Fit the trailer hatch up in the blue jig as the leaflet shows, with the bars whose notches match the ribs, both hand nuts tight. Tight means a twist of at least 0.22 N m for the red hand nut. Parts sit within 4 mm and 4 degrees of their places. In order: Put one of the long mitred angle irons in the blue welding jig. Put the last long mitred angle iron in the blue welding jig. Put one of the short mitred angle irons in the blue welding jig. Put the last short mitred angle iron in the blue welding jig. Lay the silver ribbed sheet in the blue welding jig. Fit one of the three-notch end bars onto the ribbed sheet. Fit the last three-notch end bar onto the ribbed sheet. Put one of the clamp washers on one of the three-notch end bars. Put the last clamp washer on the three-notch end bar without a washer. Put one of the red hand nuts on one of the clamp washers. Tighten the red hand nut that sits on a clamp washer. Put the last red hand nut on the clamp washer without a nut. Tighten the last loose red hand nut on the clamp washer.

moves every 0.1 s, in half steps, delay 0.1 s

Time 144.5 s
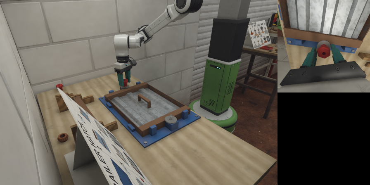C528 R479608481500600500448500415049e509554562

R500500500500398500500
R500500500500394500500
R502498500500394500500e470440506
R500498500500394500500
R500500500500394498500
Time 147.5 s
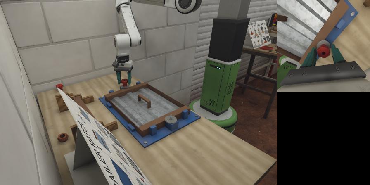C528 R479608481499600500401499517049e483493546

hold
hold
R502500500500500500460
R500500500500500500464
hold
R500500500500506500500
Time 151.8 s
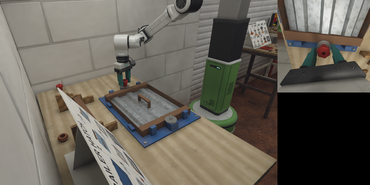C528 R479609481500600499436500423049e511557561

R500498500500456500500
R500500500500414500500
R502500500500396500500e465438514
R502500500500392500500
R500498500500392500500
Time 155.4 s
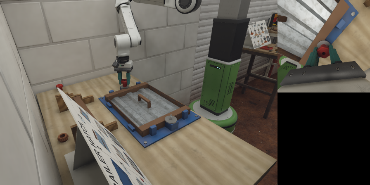C528 R479609481499600500401499517036e483492545

R500500500500546500500
R500500500500586500500
R500500500500604500500
R500500500500608500500
R500500500500608500500
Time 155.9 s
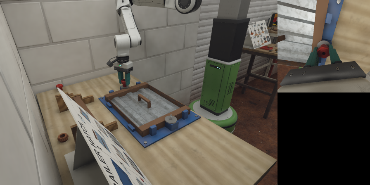C528 R479609481499600500430499572035e485501552

R500500500500608500500
R502500500500608500500
R502500500500608500500
R502500500498608500500
R500500500498608500500
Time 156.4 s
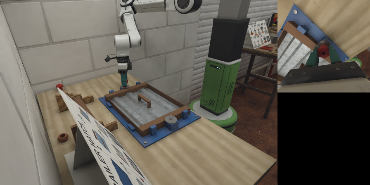C528 R479609481500600501533499594035e490515559

R500500500500606500500
R500500500500606500500
R500500500498608500500
R500500500500608500500e523550513
R500500498500608500500
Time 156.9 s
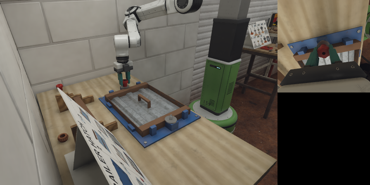C528 R479609481501600500595499532035e496529563

R500500498500608502500
R500500500500608502500
R500500500500608500500e528554502
R500500500500608500500
R500500500500608502500
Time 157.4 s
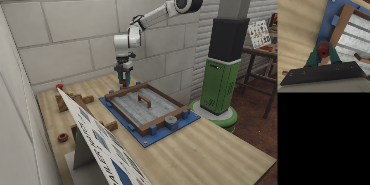C528 R479609481501600500578499437035e504544563

R500500500500608502500
R500500500500608500500e531556488
R500500500500608500500
R500500500500608502500e519530491
R500500500500608502500e502504498
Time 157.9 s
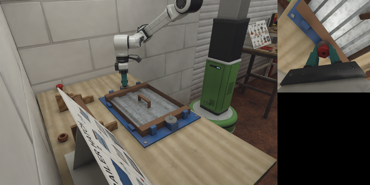C528 R479609481500600500488500401035e512558560

R500500500500600500500e502504498
R500500500500562500500
R500500500500524500500
hold
hold
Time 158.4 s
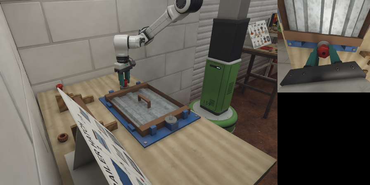C528 R479609481500600499435500424035e512560560

R500500500500498500515
R500500500500498500514
hold
hold
hold
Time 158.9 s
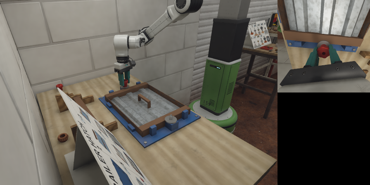C528 R479609481500600499436500423042e512559560

hold
R500498500500494500500
R500498500500456500500e483470511
R500500500500416500500
R500500500500396502500
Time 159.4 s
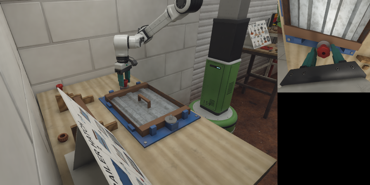C528 R479609481500600500463500407049e509554562

R502500500500392500500e465438512
R500498500500392500500
R500498500500392500500
R500498500500392500500
R500498500500392500500e470440498
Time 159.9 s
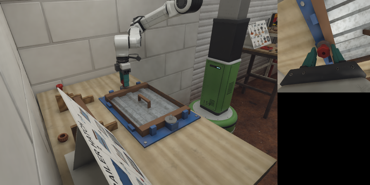C528 R479609481500600500559500419049e501538563

R500498500500392500500
R500498500500394500500
R502500500500394500500
R500500500500392500500e475442486
R500500502502392500500
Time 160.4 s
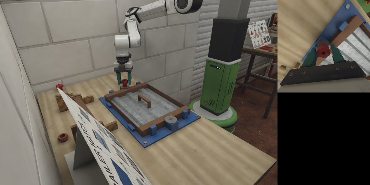C528 R479609481500600500600500507049e494523561

R500498502500392500500
R500498500500392500500
R500498500500392500500
R500500498500392500500
R500500500500394500500
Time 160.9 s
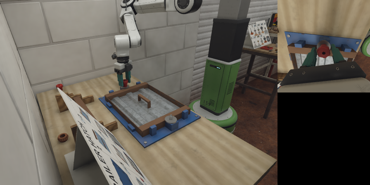C528 R479609481500600500547500588049e488510556

R500498502500394500500e484448471
R500498500500392500500
R500498500500392500500e488458473
R500500500500392500500e495480488
R500500500500392500500e500498500
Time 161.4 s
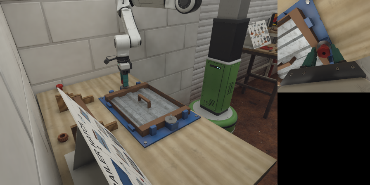C528 R479609481500600500451500587049e485499550

R500498500500392500500e500496500
R500498500500392500500
R500500500500400500500
R500500500500438500500
R500498500500478500500
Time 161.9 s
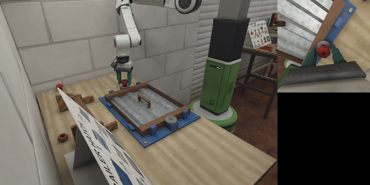C528 R479609481499600500402500519049e483494546

hold
R500500500500500500460
R500500500500500500460
R500500500500500500460
R502500500500500500460
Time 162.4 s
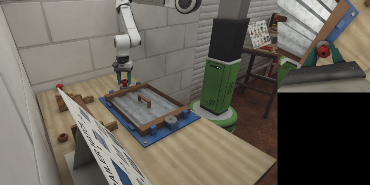C528 R479609481499600500401500517038e483494546

R502500500500500500462
hold
R500500500500508500500
R500500500500546500500
R500500500500586500500
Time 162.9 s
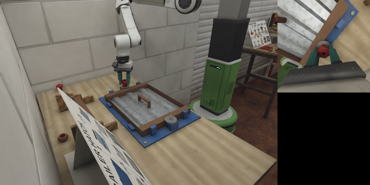C528 R479609481499600500405500531035e484495547

R500500500500604500500
R500500500500606500500
R502500500500608500500
R502500500500608500500
R502500500500608500500
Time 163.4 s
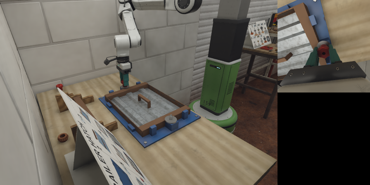C528 R479609481500600501483499599035e488508556

R502500500500608500500
R502500500500608500500
R502500500500608500500
R502500500500608500500
R502500500500608500500
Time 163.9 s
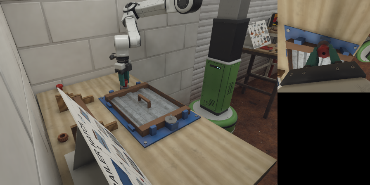C528 R479609481500600501567499574035e493522561

R502500498500608500500e521550511
R500500498500608500500
R500500498500606500500
R500500498500608502500
R500500498500608502500
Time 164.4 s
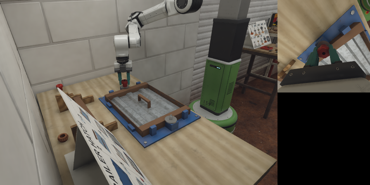C528 R479609481501600500598499483035e500537563

R500500498500608502500e528554500
R500500498500608502500
R500500498500608502500
R500500498500608502500
R500500500500608502500e533558488
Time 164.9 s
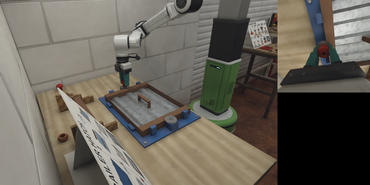C528 R479609481501600500538500407035e508553562

R498500500500608502500e521536491
R498500500500608502500e510516497
R498500500500608502500e504506498
R498500500500600502500e506508498
R500500500500562502500e504504498
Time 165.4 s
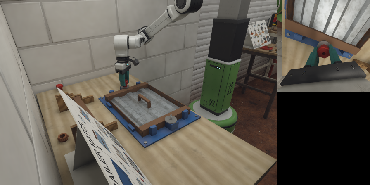C528 R479609481500600499439500421035e512559560

R500500500500524502500
hold
hold
R500500500500498502514
hold
hold
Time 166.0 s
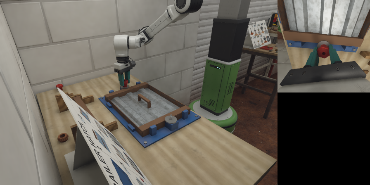C528 R479609481500600499436500423035e512559560

hold
hold
hold
R500498500500494500500
R500498500500456500500
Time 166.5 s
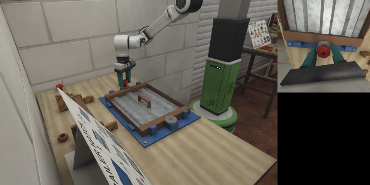C528 R479609481500600499437499422049e512558560

R500500500500414500500
R500500500500396500500e463438514
R500500500500394500500
R500498500500392500500
R500498500500392500500
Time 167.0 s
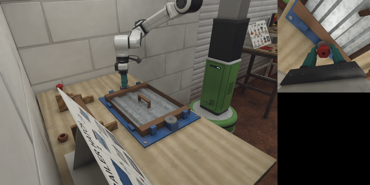C528 R479609481500600500523500403049e504544563

R500498502500392500500e468436500
R500498502500392500500
R500498500500392500500
R500500500500392500500
R502500500500392500500
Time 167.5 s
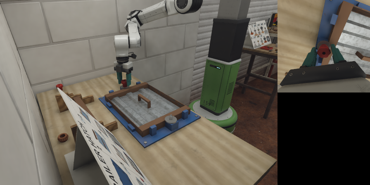C528 R479609481500600500595500467049e496529563

R500498500500394500500e475442486
R500498500500394500500
R500500500502392500500
R500500500500392500500
R500498500500392500500
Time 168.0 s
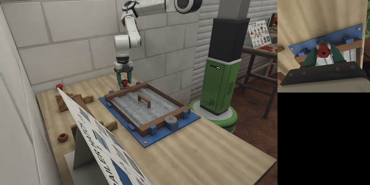C528 R479609481500600501578500562049e490515558

R500498502500392500500e481448477
R500498500500392500500
R500500500500394500500
R500500500500392500500
R500498500500392500500e491468481
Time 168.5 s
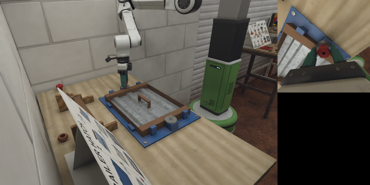C528 R479609481499600501479499598049e485502551

R500498500500392500500e495480488
R500500500500392500500e500498500
R500500500500392500500
R500498500500394500500
R500498500500400500500
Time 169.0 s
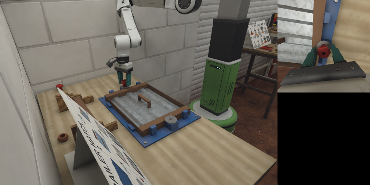C528 R479609481499600500410499544049e484496548

R500500500500438500500
R500500500500478500500
hold
R500498500500500500460
R500498500500500500460
R500500500500500500460
hold
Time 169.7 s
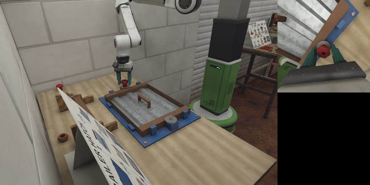C528 R479609481499600500401499517049e483493545

R500500500500500500460
R500498500500500500464
R500498500500508500500
R500498500500544500500
R500500500500582500500
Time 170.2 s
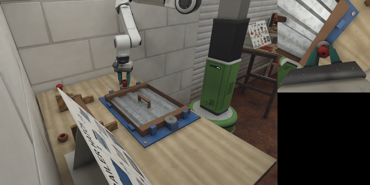C528 R479609481499600500403499523035e483494546

R500500500500600500500
R500500500500602500500
R500500500500604500500
R502500500500604500500
R502500500500604500500
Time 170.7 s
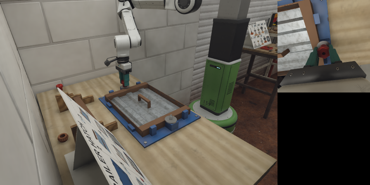C528 R479609481499600501460499592035e487507554

R502500500500602500500
R502500500498602500500
R502500500500604500500
R502500500500604500500
R502500500500604502500
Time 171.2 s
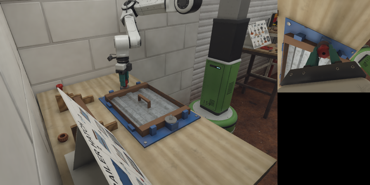C528 R479609481500600501553499585035e492520560

R502500500500604502500
R500500498500604502500
R500500498498604502500
R500500498498602502500
R500500498498602502500e526550506
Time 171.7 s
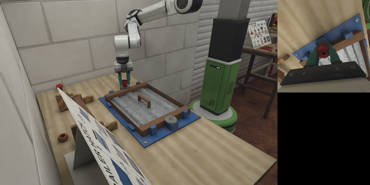C528 R479609481501600501600499504035e499535563

R500500498500604502500
R500500498500604502500
R500500498500604502500
R500500498500604502500
R500500500500604502500
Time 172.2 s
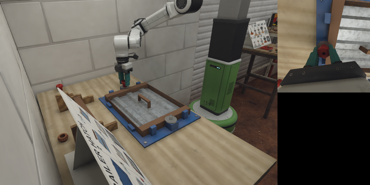C528 R479609481501600500560500420035e507550562

R500500500500602502500e533554488
R498500500500600502500e523534491
R498500500500582502500e508510498
R498500500500564502500
R498500500500556502500e506512496
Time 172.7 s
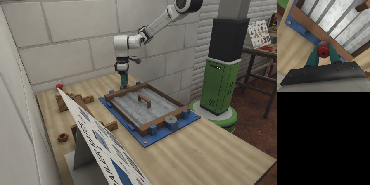C528 R479609481501600500479500402035e512559560

R500500500500554502500e498496502
R500500500500552502500
R500500500500550502500e502502500
R500498500500534502500
hold
